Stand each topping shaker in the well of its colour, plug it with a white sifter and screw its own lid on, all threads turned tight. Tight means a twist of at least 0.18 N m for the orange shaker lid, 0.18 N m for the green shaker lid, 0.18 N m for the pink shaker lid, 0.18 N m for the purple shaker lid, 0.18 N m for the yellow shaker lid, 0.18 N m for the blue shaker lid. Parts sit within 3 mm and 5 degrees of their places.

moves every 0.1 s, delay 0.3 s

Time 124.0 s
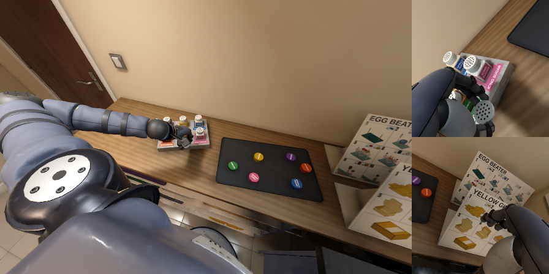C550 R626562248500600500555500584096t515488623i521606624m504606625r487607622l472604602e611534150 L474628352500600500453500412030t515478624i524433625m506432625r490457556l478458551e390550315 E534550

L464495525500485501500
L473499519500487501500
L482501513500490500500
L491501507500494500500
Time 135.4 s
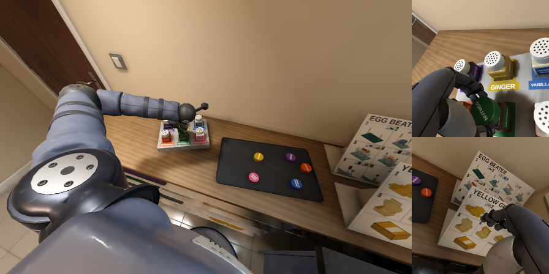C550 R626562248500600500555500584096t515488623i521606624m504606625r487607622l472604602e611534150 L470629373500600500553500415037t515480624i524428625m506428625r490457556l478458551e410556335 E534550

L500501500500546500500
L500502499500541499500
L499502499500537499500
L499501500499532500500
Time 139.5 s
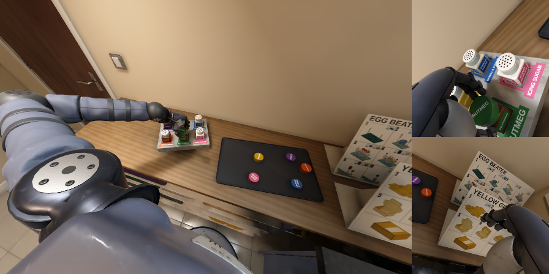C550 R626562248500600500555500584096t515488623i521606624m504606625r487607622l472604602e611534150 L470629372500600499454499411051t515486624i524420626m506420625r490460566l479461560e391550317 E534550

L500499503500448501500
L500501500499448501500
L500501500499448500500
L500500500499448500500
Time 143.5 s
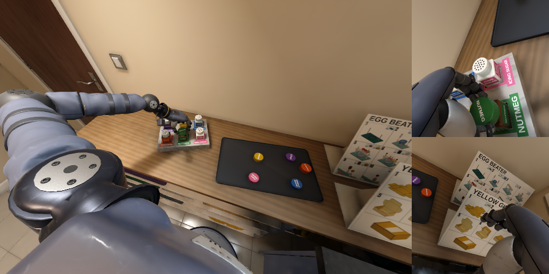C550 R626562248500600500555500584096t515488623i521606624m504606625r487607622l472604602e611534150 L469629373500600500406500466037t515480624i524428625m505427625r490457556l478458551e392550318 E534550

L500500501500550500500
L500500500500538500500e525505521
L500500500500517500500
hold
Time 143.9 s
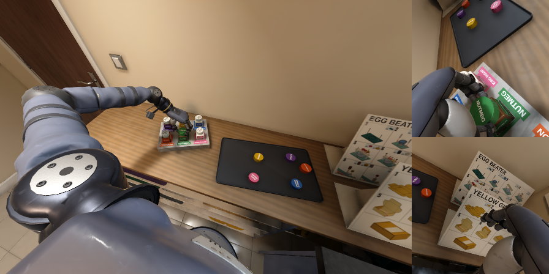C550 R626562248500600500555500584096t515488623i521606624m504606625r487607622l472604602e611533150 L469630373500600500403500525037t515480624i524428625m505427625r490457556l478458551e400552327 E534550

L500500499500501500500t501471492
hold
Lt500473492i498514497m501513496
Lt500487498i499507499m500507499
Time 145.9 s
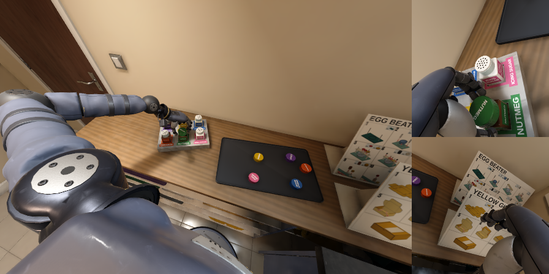C550 R626562248500600500555500584096t515488623i521606624m504606625r487607622l472604602e611533150 L470630372500600499414500450051t515487624i524421625m506421626r490459565l478460558e391549317 E534550

L501500501500468500500
L501500502501466500500
L501500501501459500500
L501499501500451500500e525506528
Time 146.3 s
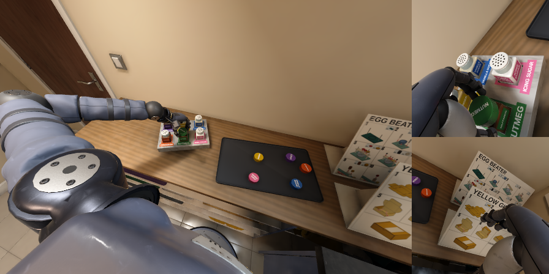C550 R626562248500600500555500584096t515488623i521606624m504606625r487607622l472604602e611534150 L470630372500600499442499418051t515487624i524421625m506421626r490460566l479460559e391549317 E534550

L501499501500448500500
L501499502500448501500
L500501501499448501500
L500501501499448501500e538508526
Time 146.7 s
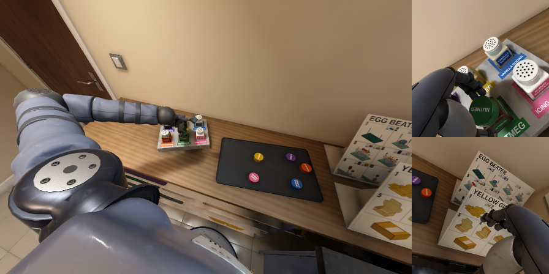C550 R626562248500600500555500584096t515488623i521606624m504606625r487607622l472604602e611534150 L470630372501600499500499400051t515487624i524421625m506421626r490460566l479461560e398552324 E534550

L499501500499448501500
L500500500499453501500
L501500499499472500500
L500500499499491500500
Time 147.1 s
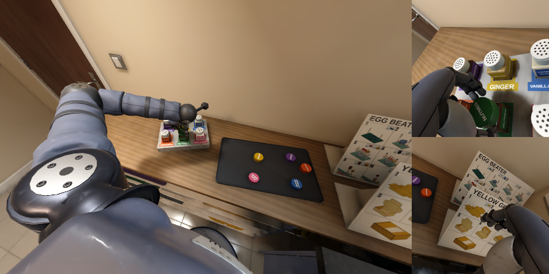C550 R626562248500600500555500584096t515488623i521606624m504606625r487607622l472604602e611534150 L470630373501600500571500430051t515487624i524421625m506421626r490460566l479461560e413556337 E534550

hold
hold
L500500500500500500500t500495500i500505500m500505500
L501500500
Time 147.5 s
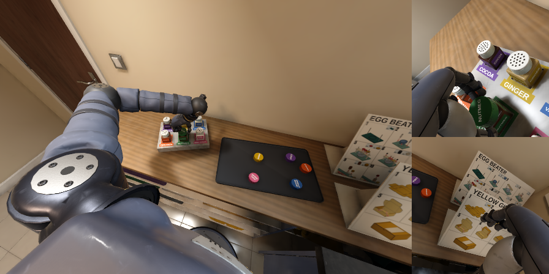C550 R626562248500600500555500584096t515488623i521606624m504606625r487607622l472604602e610534150 L470629373500600500594500467051t515487624i524421625m506421626r490460566l479461560e421559341 E534550

Lt500495500i500505500m500505500
Lt500496500i500505500m500501500
Lt500496500i500506500
Lt500499500i500501500m500502500
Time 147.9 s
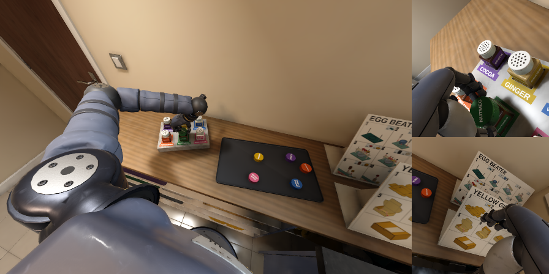C550 R626562248500600500555500584096t515488623i521606624m504606625r487607622l472604602e611534150 L470629373500600500595500467044t515484624i524424626m506424626r490460566l479461560e422559341 E534550

Lt500488498i499505499m500508498r500500498l500500499
Lt501478494i498510497m500512496r500500497l501500497
L500500500500503500500t502476494i498512497m500512496r500500497
L500500500500515500500t502475494i499513497m500514496r500500497l501499497
L500500500500529500500r500500497l501499497
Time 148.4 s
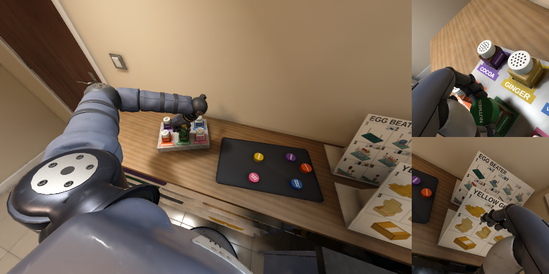C550 R626562248500600500555500584096t515488623i521606624m504606625r487607622l472604602e611534150 L470629373500600500594500467039t515481624i524427626m506426625r490460565l478461559e422559341 E534550

L499500499500540499500r500500497e474489487
L499500499500547499500r500500497l500500498
L500500499500549500500
L500500499500549500500t502473493i498514497m499514496r500499497l500500498
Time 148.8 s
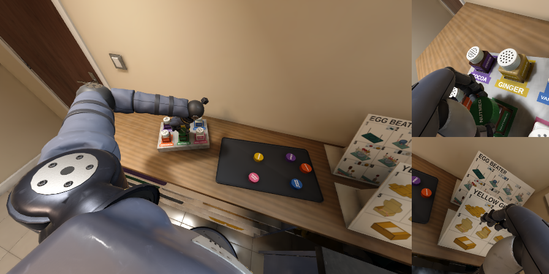C550 R626562248500600500555500584096t515488623i521606624m504606625r487607622l472604602e611534150 L470630373500600500580500440037t516480624i524428625m506427625r490460561l479460555e418558339 E534550

L500500499500550499500t502471491m499515495l500499498
L499500498501549499500i498515496
L499500499501545500500r499499499l500499499
L499500499500541500500
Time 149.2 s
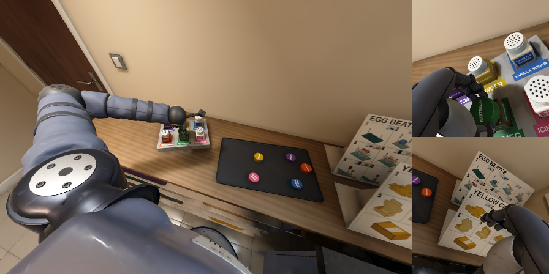C550 R626562248500600500555500584096t515488623i521606624m504606625r487607622l472604602e611534150 L470630373500600499518499402037t516480624i524428625m506427625r490460558l479460553e403553329 E534550

L499500500499537499500
L499501500499531499500t502472492r500498499l500499499
L499500500500527500500
L499500500500527500500
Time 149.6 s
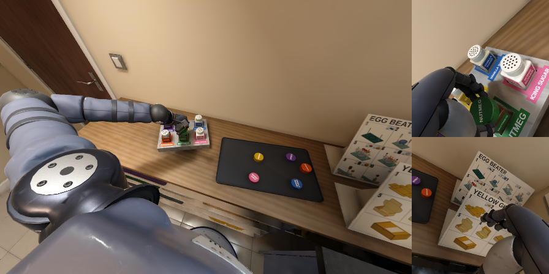C550 R626562248500600500555500584096t515488623i521606624m504606625r487607622l472604602e611534150 L470630372499600500453500412037t516479624i525428625m506427625r490459557l478459551e392550318 E534550

L499501500500527500500
L499500500500526500500
L500500500500526500500
L500500500500526500500
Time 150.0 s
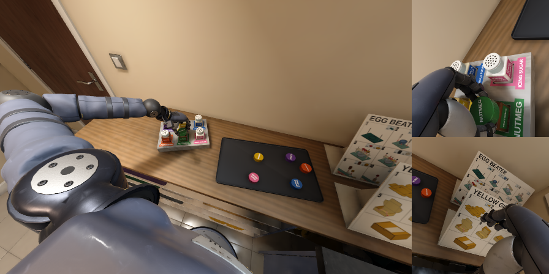C550 R626562248500600500555500584096t515488623i521606624m504606625r487607622l472604602e611534150 L469630372500600500421500439037t516479624i525428625m506427625r490457556l478458551e390549316 E534550

L500500499500525500500
L500500499500523500500
L500500500500521500500
L500500500500520500500e509500512
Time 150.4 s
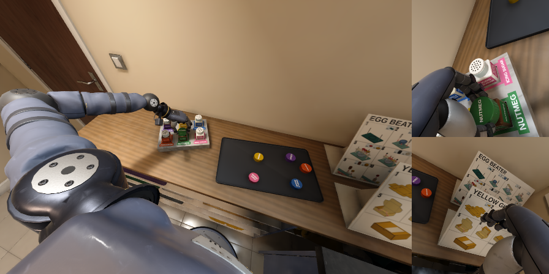C550 R626562248500600500555500584096t515488623i521606624m504606625r487607622l472604602e611534150 L469630373500600500404500473037t516479624i525428625m506427625r490457556l478458551e392550319 E534550

L500500500500521500500
L500500500500521500500
L499500500500521500500t500472491i497515496
L499500500500519500500
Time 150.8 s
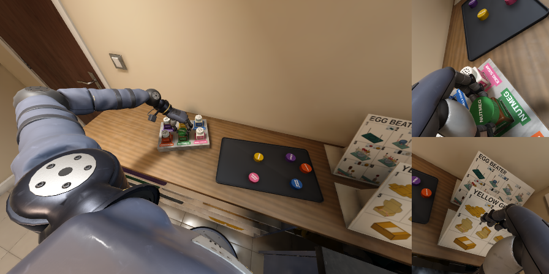C550 R626562248500600500555500584096t515488623i521606624m504606625r487607622l472604602e611534150 L469630373500600500400500505037t516479624i525428625m506427625r490457556l478458551e396551323 E534550

L499500499500511500500t497472491
hold
Lt494472492
hold
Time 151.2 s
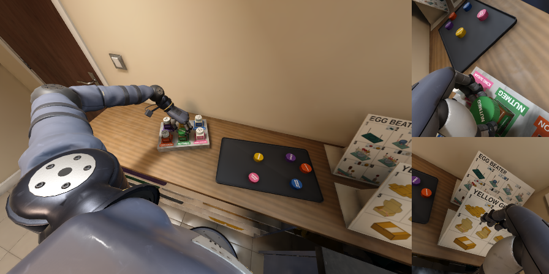C550 R626562248500600500555500584096t515488623i521606624m504606625r487607622l472604602e610533150 L469630373500600500406500533036t520479624i523428625m505428625r490457556l478458551e401552328 E534550

Lt496480495i500511498m501510497
L500500500t499494499i500503499m500503499
Lt501501500i500499500m500499500
Lt501502500i499498500m500498500
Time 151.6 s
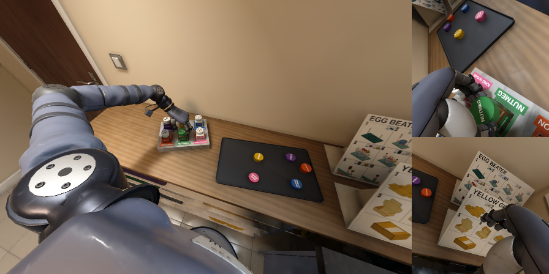C550 R626562248500600500555500584096t515488623i521606624m504606625r487607622l472604602e611534150 L469630373500600500406500533037t519479624i523428625m505427625r490457556l478458551e401552328 E534550

L500497500500499500500t500503500i500497500m500497500
L501489500500496500500t499504500i500496500m500496500
L504481499500492500500t497507500i500493500m501493500r500501502l500501501
L510477498500485500500t497505500i501495500m501495500r500502506l501502505
L518478496500480500500t497503500r500501505l500502504
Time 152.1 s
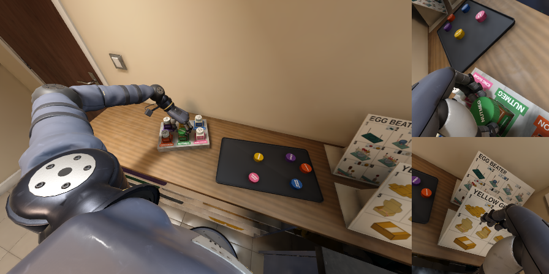C550 R626562248500600500555500584096t515488623i521606624m504606625r487607622l472604602e611533150 L469629372500600500405500532043t520482624i523424625m505424625r490457556l478458551e401552328 E534550

L527487495500477500500r500503504l501502506
L534497494500477500500t498500500r500502504
L542508492500478500500l501500504
L546515492500478500500l500500502e519502518
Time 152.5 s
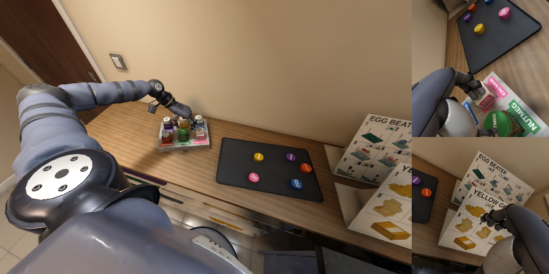C550 R626562248500600500555500584096t515488623i521606624m504606625r487607622l472604602e611534150 L475620372500600500400500508054t517488624i524419625m506419625r490459561l478460555e398550325 E534550

L547520491500479500500r500499501e524503521
L545520491500480499500r500499501e529507522
L545521490500480499500r500499501e531519520
L547522490500478500500e536530519
